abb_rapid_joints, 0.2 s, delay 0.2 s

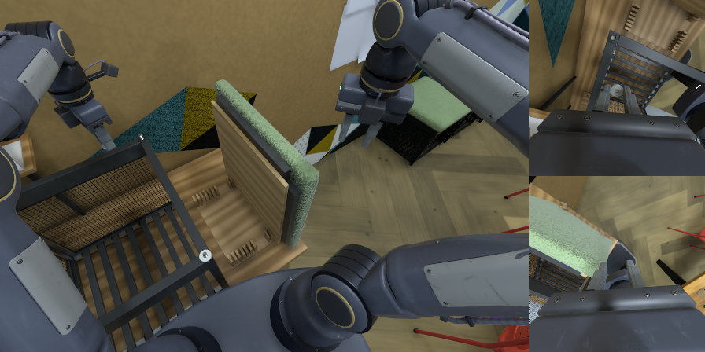R joints -17 -16 -14 102 -24 93 42, 289 -329 526, 3 0 -100, -64 -77 -2, 36. L joints -26 40 -25 61 -7 87 -54, 558 171 451, -3 5 -100, -88 -48 0, 23. Torso joints 577. Base. Camera 39 -29 881, 53 -22 -82, -38 -92 0
T_ROB_R: MoveAbsJ [-17.0,-16.2,-13.7,102.0,-24.2,92.9,42.1], vmax, fine, tool0;
T_ROB_R: g_MoveTo 36.0;
T_ROB_L: MoveAbsJ [-26.5,40.1,-24.8,60.5,-7.0,86.5,-54.2], vmax, fine, tool0;
T_ROB_L: g_MoveTo 22.6;
Set_torso [577.3];
Set_base [0.0,0.0,0.0];

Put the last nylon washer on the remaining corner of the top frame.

T_ROB_R: MoveAbsJ [-17.0,-16.2,-13.7,102.0,-24.2,93.0,42.0], vmax, fine, tool0;
T_ROB_L: MoveAbsJ [-25.7,53.7,-22.0,41.6,-4.5,92.9,-51.1], vmax, fine, tool0;
T_ROB_L: g_MoveTo 16.7;
